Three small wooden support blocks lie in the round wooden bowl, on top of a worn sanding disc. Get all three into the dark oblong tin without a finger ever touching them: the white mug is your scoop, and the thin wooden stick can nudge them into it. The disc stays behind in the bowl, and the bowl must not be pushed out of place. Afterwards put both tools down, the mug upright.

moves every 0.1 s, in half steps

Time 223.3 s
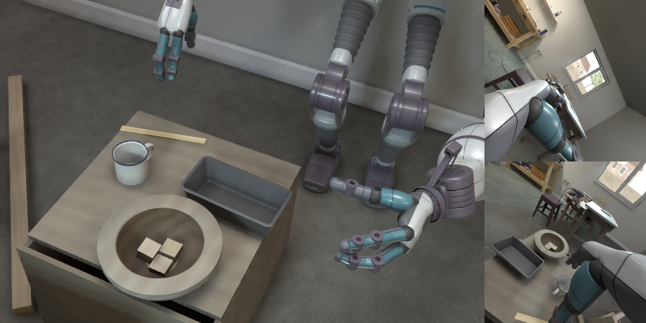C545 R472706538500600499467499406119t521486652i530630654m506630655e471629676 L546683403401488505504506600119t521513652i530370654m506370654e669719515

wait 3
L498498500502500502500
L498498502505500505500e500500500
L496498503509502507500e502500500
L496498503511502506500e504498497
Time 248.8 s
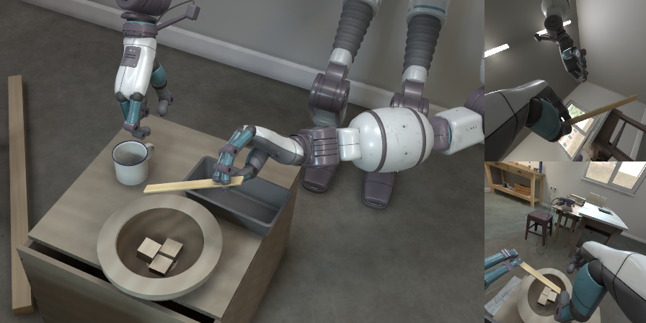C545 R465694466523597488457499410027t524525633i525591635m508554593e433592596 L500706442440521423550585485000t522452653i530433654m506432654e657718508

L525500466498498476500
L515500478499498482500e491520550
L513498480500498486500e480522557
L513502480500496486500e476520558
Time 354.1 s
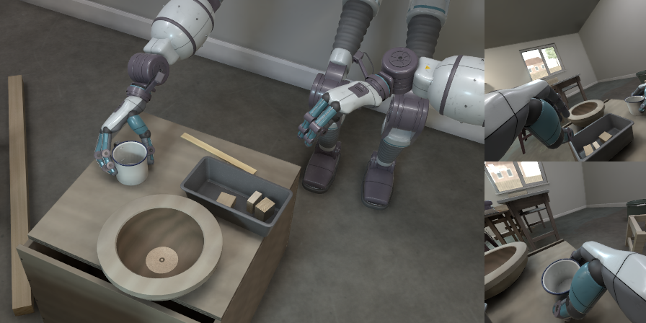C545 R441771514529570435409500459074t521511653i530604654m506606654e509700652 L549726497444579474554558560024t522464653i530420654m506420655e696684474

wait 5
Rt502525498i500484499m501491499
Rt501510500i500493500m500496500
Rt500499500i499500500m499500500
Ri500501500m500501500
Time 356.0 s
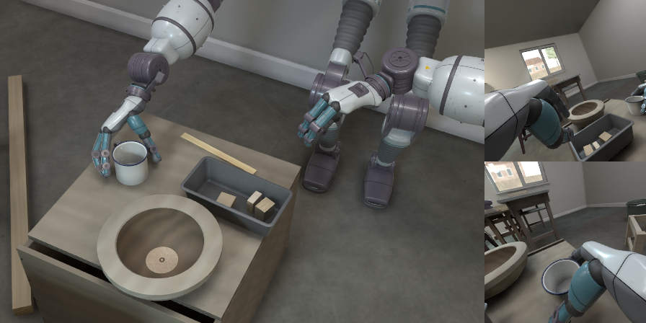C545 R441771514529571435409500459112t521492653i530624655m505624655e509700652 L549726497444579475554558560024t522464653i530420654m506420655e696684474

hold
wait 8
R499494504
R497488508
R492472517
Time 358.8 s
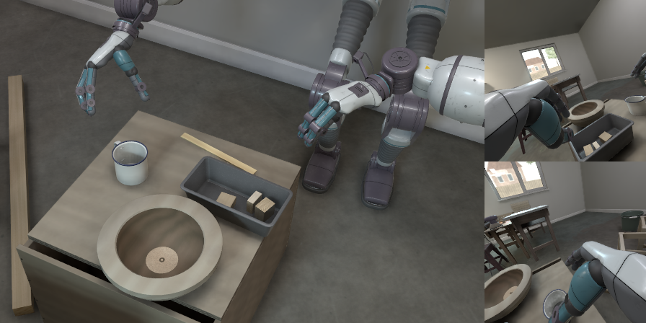C545 R435732529529571435409500459113t521491653i530624655m505624655e505682671 L549726497444579475554558560024t522464653i530420654m506420655e696684475

hold
hold
hold
hold
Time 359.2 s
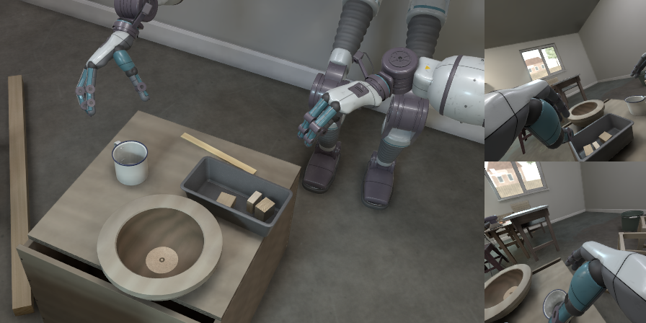C545 R435732529529571435409500459113t521491653i530624655m505624655e505682671 L549726497444579475554558560024t522464653i530420654m506420655e696684475

done
